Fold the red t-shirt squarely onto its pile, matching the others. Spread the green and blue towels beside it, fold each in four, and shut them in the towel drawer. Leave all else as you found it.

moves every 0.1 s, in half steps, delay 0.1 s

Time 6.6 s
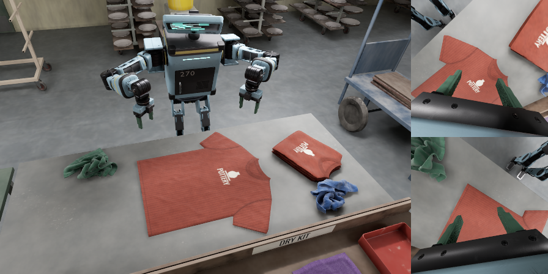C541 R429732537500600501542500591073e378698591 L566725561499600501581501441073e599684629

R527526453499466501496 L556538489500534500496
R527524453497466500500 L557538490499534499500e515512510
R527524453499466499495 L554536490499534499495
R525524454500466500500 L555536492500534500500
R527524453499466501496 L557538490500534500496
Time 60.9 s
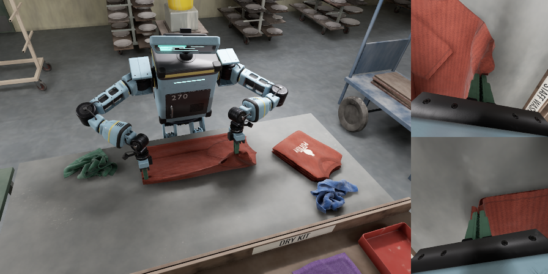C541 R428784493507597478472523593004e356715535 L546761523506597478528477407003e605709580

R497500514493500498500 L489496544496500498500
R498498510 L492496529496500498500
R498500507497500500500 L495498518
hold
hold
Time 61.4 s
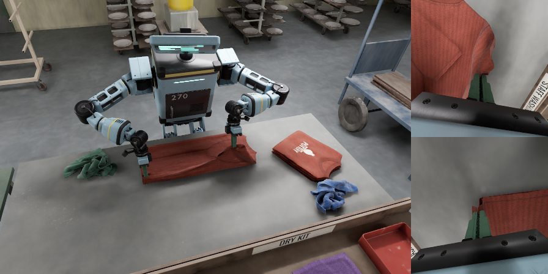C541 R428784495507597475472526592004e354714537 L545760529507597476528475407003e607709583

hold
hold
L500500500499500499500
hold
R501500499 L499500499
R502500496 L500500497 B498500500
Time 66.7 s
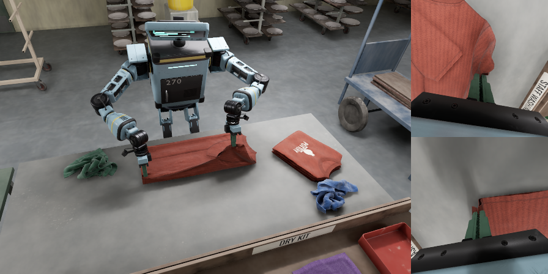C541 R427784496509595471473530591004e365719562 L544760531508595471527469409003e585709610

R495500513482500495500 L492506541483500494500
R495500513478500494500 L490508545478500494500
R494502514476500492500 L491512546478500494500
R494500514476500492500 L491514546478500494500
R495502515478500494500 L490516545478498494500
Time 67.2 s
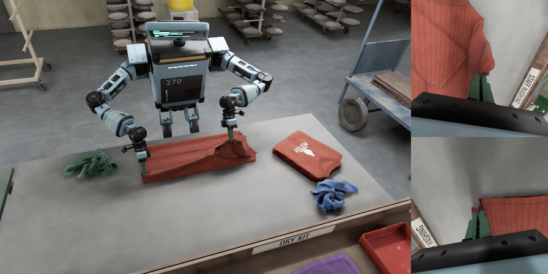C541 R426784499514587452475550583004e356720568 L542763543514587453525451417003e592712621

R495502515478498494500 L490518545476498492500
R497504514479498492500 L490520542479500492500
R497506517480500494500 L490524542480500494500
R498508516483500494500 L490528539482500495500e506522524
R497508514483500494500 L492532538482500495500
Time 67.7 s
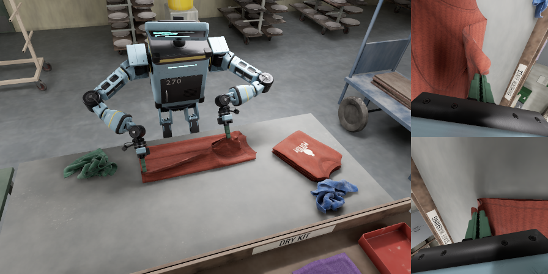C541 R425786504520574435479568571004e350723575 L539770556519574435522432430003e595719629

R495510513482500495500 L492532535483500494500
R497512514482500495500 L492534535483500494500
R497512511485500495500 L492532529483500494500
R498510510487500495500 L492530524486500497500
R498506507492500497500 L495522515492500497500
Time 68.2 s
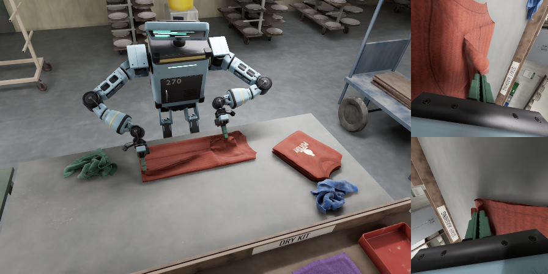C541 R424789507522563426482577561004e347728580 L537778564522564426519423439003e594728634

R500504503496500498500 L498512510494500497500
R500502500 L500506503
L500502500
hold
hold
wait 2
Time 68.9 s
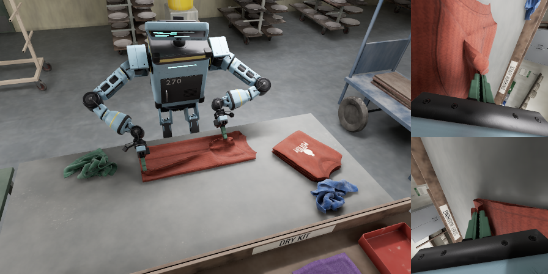C541 R424789507523562425482579559004e347728581 L537780565523562425518421441003e594729635

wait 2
R499500501 L500502503
R500500503 L498504507
R500502506 L497510514501500501500
R497504508503500500500 L494514520
R495504510504500502500 L492518521503500500500
R498504510504500502500 L491520522504500502500
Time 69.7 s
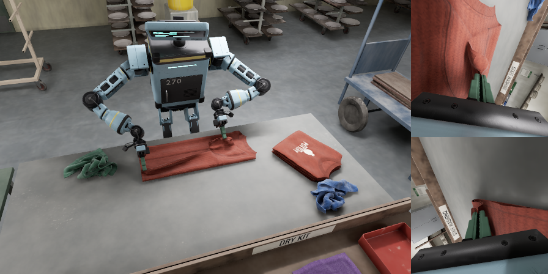C541 R423790509522563426482577561004e346728581 L535783569523563426518422440003e594731636

R498506510504500502500 L491524522507500502500e497506500
R498506510506500503500 L494526520507500502500e497506500
R498506507507500502500 L494526514504500502500e497508500
R500506506506500500500 L495524513504500502500
R498506504504500502500 L497516508504500502500
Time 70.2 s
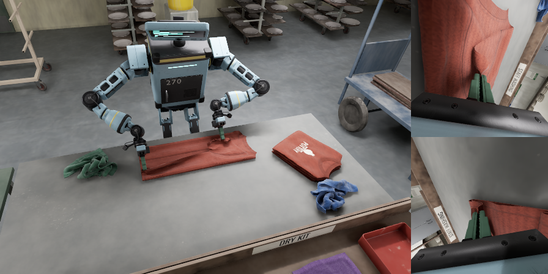C541 R423792511522568430481574565004e346727581 L533790574521567429520426436003e593733637

L497510506
hold
hold
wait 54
R500500500500500500505 L501500501500500500510
R500500503 L501500501500500500505
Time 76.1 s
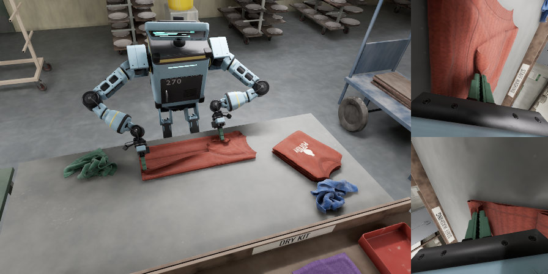C541 R423792511521568430480573565007e346727581 L533791575521568430520427435013e593734637

R498498504500500500507 L500498503
R498496507 L497496506
R495494513500500500506 L495496513500500500514
R492494529e486486508 L492494532
R489492544500500500507 L489490546503500500517
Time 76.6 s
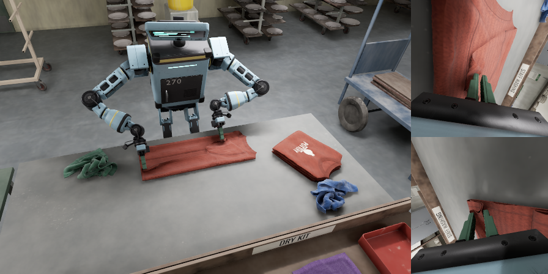C541 R422791515521568430480573565020e344726582 L532790578521568430520427435020e593734638

R490484539504500502500 L492486535507500502500
R492478527511500503507 L498478516511500503507
R495466513515500505500 L504468499514500503500
R498460507518500505508 L509458495515500505507
R498452507517500506500 L510452493517500506500
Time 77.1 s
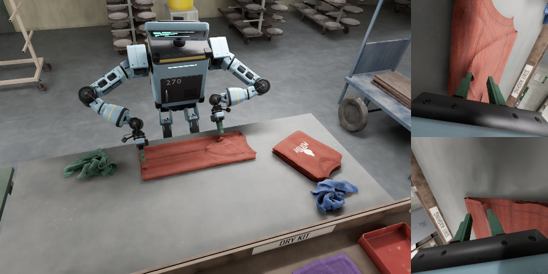C541 R420785522519575436478567571041e341720583 L532784583519575436521433429041e595730638

R498448507517500506506 L512450492518500505507
R498448507520502506500 L513450488520500506500e515450486
R497450508522502506506 L515450483521500508505
R500450511522500506500 L518450481522500506500
R502450511522500506505 L519450477522500506506
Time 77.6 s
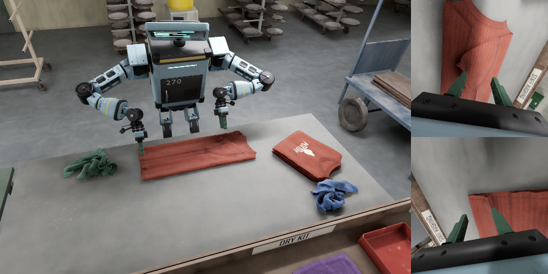C541 R419771525514586451475551583054e341713580 L535770579514586451525449418053e599717636

R505452511522500506500 L519454474522500506500
R505454511521500508505 L519456471522500506504
R505454511520500506500 L519456468520500506500
R507456510520500506505 L521456467520500506505
R508456512520500506500 L522458465520500506500
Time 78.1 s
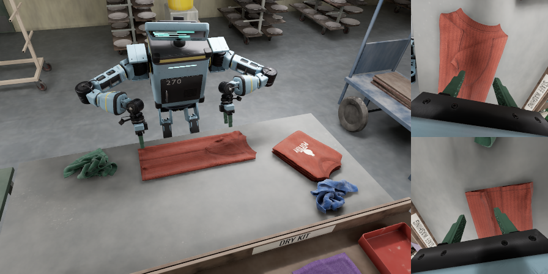C541 R421757528509595470472532591069e345709574 L541757571509595469527468409068e599708632

R508458512518500505504 L521460464518500505504
R508458512518502505500e520480478 L522460462518498505500
R508462509517502506503 L522462462515498505503
R508466509515500505500 L519468465514500503500
R507472507511500503500 L518474472511500503500
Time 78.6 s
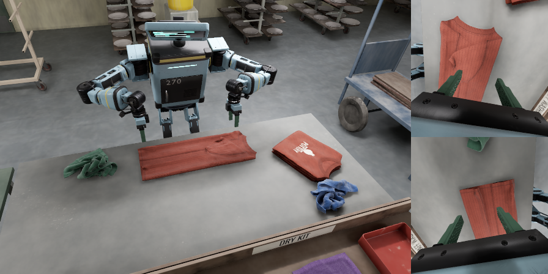C541 R423746531504599486471515595076e351704568 L547746562504599486529485405075e596702624

R504480504508500503500 L513480479508500503500
R504488504 L507488487
R501496501503500500500 L503496494
L501500499500500500500
hold
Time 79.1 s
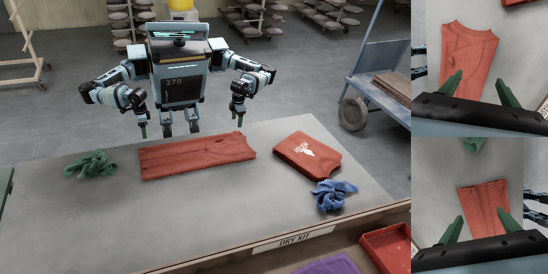C541 R424742532503600492471509595076e353703566 L549742557502600491529491405075e595701622

R500500500 L500500500
B500500499
B501500492
B503501480
B506502465
B508503453
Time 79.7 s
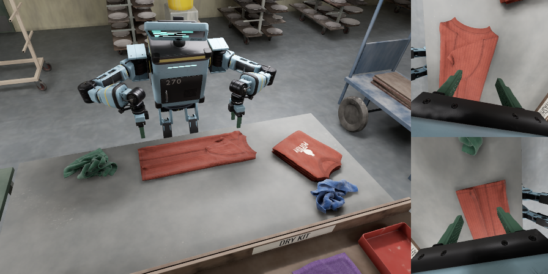C541 R417742534502600492477509597076e349703572 L544742552502600491523491403075e593701613

B509503443
B510503436
B512503430
B513503426
B512503426
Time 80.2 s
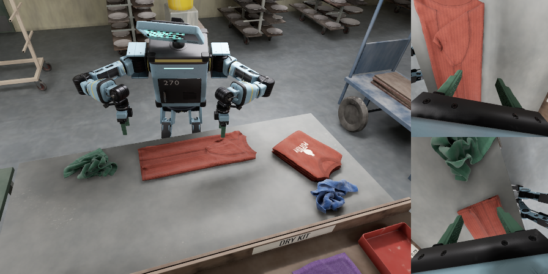C541 R393742542500600491499509600076e333703597 L521742531500600491501491400075e581701577

B511503430
B511503435
B509502442
B507502453
B506502464
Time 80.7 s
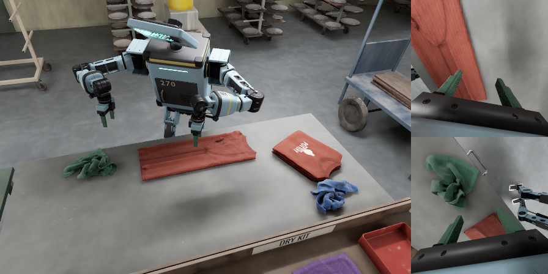C541 R369742557498600492523509597076e325703624 L490742515498600492477491403075e561701546

B504501478
B502500491
hold
hold
hold
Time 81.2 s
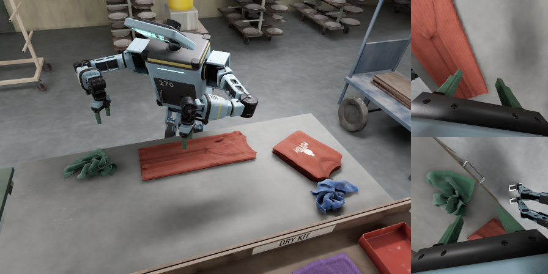C541 R364742561498600492529509595076e324703628 L483742513497600492471491405075e557701541

hold
hold
R507504499500504500500 L492504500500504500500
R514510498500508500497 L483510499500508500497
R527520494501514499500 L472520499501514499500
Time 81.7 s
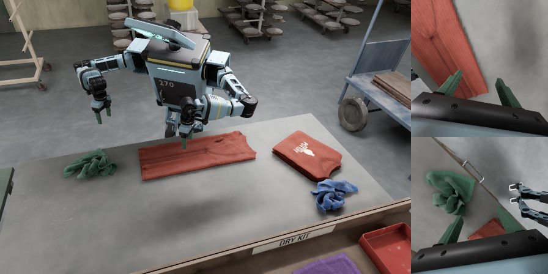C541 R366743561497600492531509595073e325704627 L481743513497600492469491405075e555702541

R540528490503522497496 L458530499501522499495
R550536489503528497500 L443536498501528499500
R557540488501530499496 L436540497501532499496
R560542488500532497500 L435542498503532497500
R560540488502532496497 L436542499503532497496
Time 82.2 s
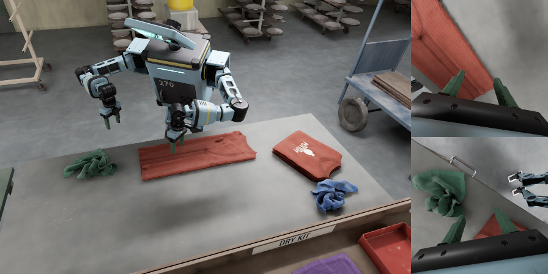C541 R380753557497600494555506583065e330710617 L466753512497600495445494417066e542706537

R558540486503532497500 L436542499500532497500
R558540486503532497496 L435544498500532497496
R560542488503534497500e534524460 L435542498501532499500
R560542488501534499496e535522461 L435540498501532499496
R560540488501532499500 L438542498501532499500
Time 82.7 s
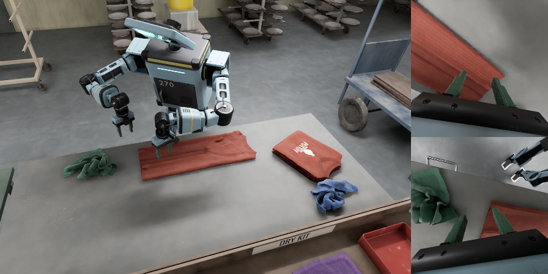C541 R397765553498600497580504560054e339717605 L447766512498600497420497440054e524711535

R560540488502532496496 L436542499501532499496
R558540489502532496500 L435542498501532499500
R557540488503532497497 L436540497501532499500
R553536489501528499500 L443538498501530499500
R546532490501524499500 L452532499501526499496
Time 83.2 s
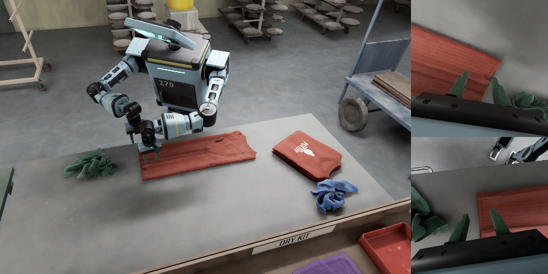C541 R411775550499600500593501537047e351726597 L431776512500600500407500464050e504715539

R533522494500518497500 L466522499500518500500
R520512498500510497500 L477514499500510500500
R509504497500504500500
hold
hold
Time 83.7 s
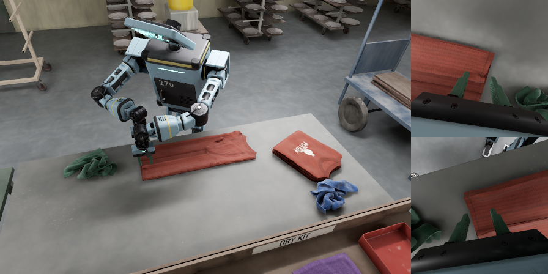C541 R416778549500600500596500528047e355728595 L426780512500600500404500472046e497716541

L500500500
hold
R500504500 L500504500e501494499
R500508500 L503508500
R501514499 L504514499
R500522497 L504522499
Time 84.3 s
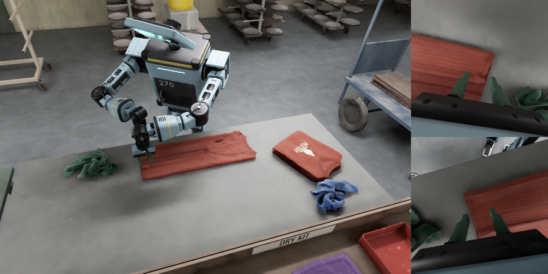C541 R416779549500600500596500528047e355729595 L426781512500600500404500472046e497716541

R500530497 L506530497
R501536499 L507536499
R501540499 L506540500
R501540499 L504538499
R500540497e504510504 L503540500
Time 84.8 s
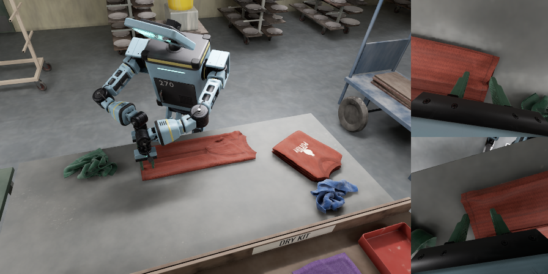C541 R417789548500600500596500528047e357734597 L428790511500600500404500472046e497721542

R500538500 L501538499
R500532500 L501532499
R501526501 L500526500
R500516500500500500497 L500516500
R500510500500500500509 L500510500
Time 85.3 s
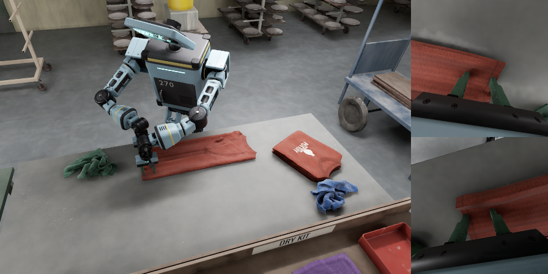C541 R417797548500600500596500528045e358736597 L428799511500600500404500472046e495725544

R500508500 L500508500
hold
hold
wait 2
R500506500500500500497 L501508501500500500497
R501506501500500500490 L501508501500500500490
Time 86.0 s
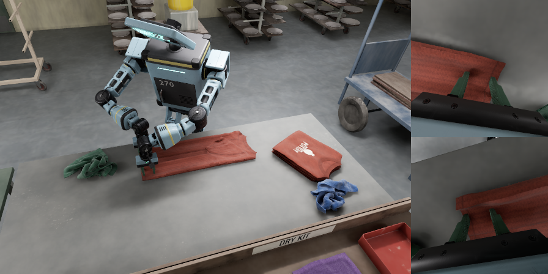C541 R417797548499600500596501528044e358736597 L428799511499600500404499472043e496725544

R504506502 L504508502
R504506502500500497497 L507508502501500499497
R504506502 L507508502
R504508502501500499494 L507508502500500500494
R506508503 L510508502
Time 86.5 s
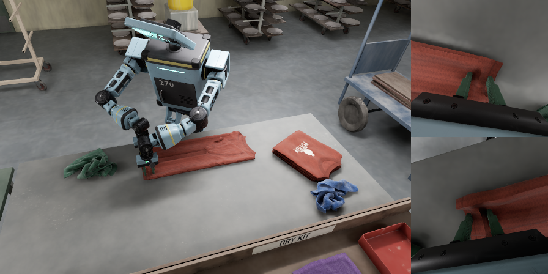C541 R418797548500600500596500528028e359736597 L429799512499600500404499472027e497725544

R506506503500500500495 L508508500500500497494
R506506503 L507508502
R506508503501500499494 L507508502501500499495
R506508503 L508508500
R506506503500500500495 L510508502501500499494
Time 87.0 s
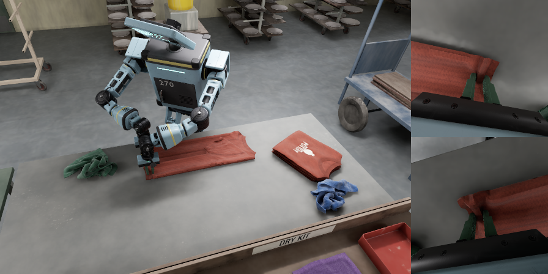C541 R419797548500600500596500528018e359737597 L430799512499600500404499473017e499725543

R506506503
R506506503501500499495 L508508503500500500496
R506506503 L510508502
R506506503501500499497 L508508500501498499495
R507506502 L507508502500498497495
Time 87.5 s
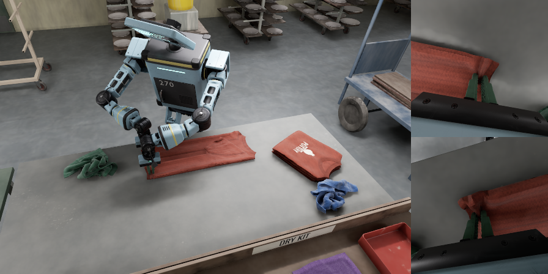C541 R420797549500600500596500528008e360737597 L432799512499600500404499472007e501726543

R507506502 L508508503
L508508503501500499500
R503506503
L506508500
hold
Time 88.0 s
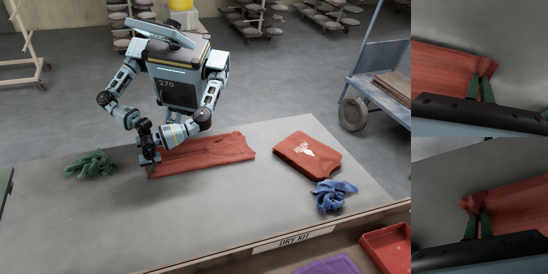C541 R421797549500600500596500528008e360737596 L432799512500600500404499472007e502726543

R501506501
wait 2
R501500501 L506502500
R501492501 L506494500
R504476502 L507476502
R507458502 L507458502
R511448503500500503500 L508448503500500503500e529472484
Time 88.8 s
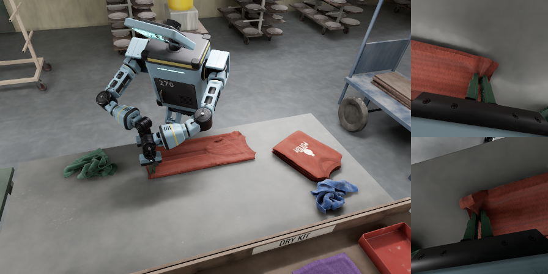C541 R422794549500600500596500528008e360735595 L433795513500600500404500472007e504724541

R514444503498500507500 L513446505498500507500e539470483
R518444505498502510500 L518444505498500510500
R521444505497502511500 L521444505497500511500
R524448508497500514500e524470470 L524450508497500511500
R527446508497500514500e525454463 L525446509497500514500
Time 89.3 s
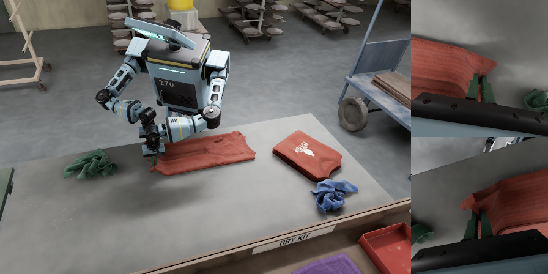C541 R426778551492600497596508527008e364728589 L438780514492600497404492472007e518717537

R529450508497500511500e525440460 L528450509497500514500
R534452510497500511500e528430460 L531452509497500511500
R535452511497500511500e537424463 L535454511498500510500
R536454510498500510500e542422466 L538456511497500511500
R535464511498500510500e542432472 L535464511498500510500
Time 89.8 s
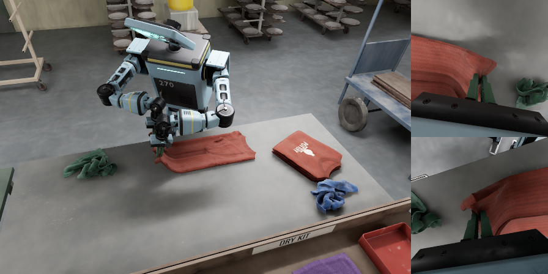C541 R436763553480598494594521527008e373709578 L448764517480598493406479473007e534712537

R531472509500500508500e540446479 L531472509500500508500
R522478506500500506500e532458487 L522478506500500506500
R514488503e519472493 L514488503500500503500
R507496502499500501500
L501500501
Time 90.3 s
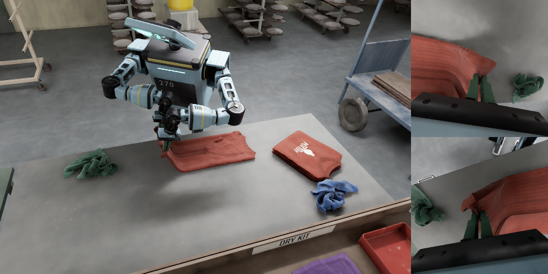C541 R441758555475597493593526527007e380699575 L453759518476597493407475473007e542711538

hold
L500500500499500501500
hold
hold
hold
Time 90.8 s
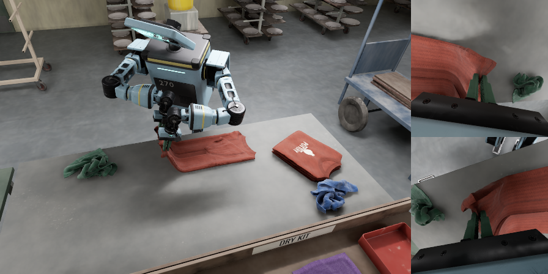C541 R441758555475597493593526527007e380699575 L453759518475597492407474473007e543711538

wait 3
B499501500
B497504500
B495508500
B493512500
B490515500
B488519500
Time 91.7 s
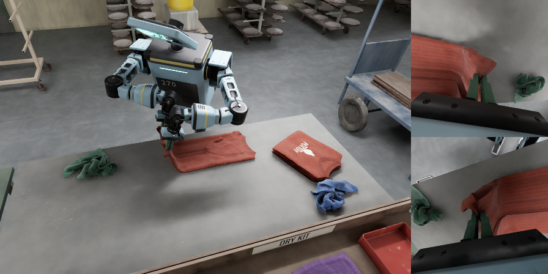C541 R447758556475597493593526527007e386699577 L458760520475597493407474473007e548711539

B486522500
R501500501 L503500500 B484524500
B482527500
B480530500
B479533500
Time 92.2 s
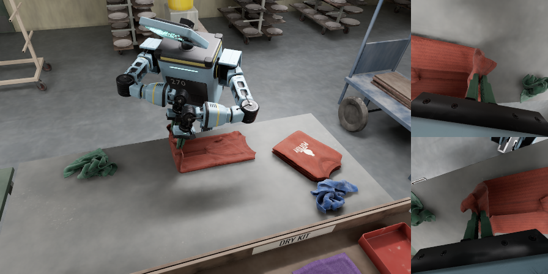C541 R463758561475597493593526527007e402699581 L474760524475597492407474473007e564711544

B478534500
B477536500
B477537500
B476537499
B475538499
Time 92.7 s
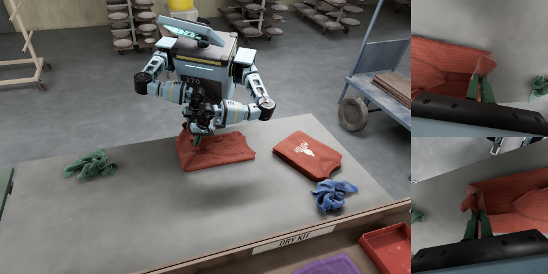C541 R486758567475597493593526527007e425699587 L497760531475597493407474473007e587711550

B475538500
B476538500
B476538500
B476537500
B477535500
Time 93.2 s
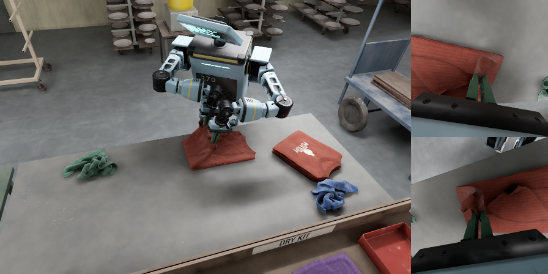C541 R512758575475597493593526527007e448699594 L524760538475597493407474473007e611711557

B478533500
B479532500
B481529500
B483527500
B485524500
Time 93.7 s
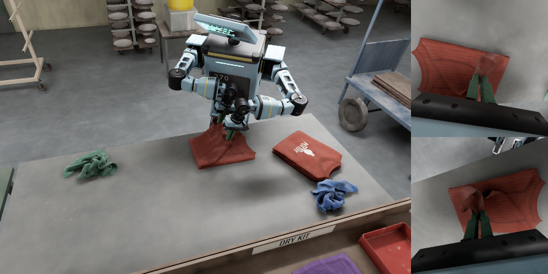C541 R531758580475597493593526527007e468699599 L542760543475597492407474473007e630711562

B487521500
B489517500
B491514499
B493511500
B495507500
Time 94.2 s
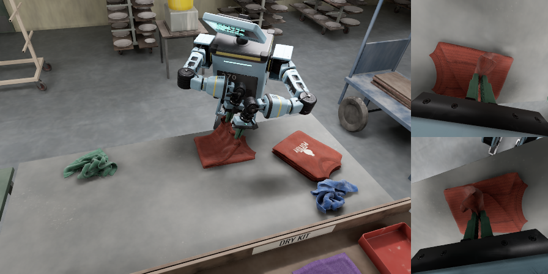C541 R540758582475597493593526526007e478699602 L551760545475597492407474473007e641711565

B498503500
hold
hold
hold
hold
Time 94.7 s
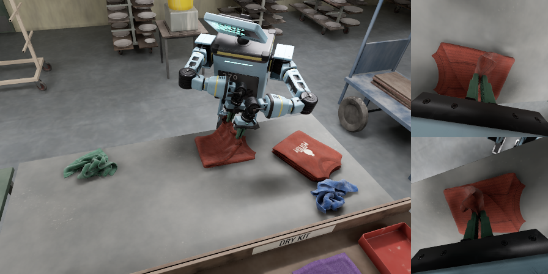C541 R540758582475597493593526526007e479699603 L552760546475597493407474473007e641711565

hold
R497500500 L497500500
R493500496 L494500497 B498502500
R489500494 L489500494 B496504500
R487500495 L486498494 B495506500
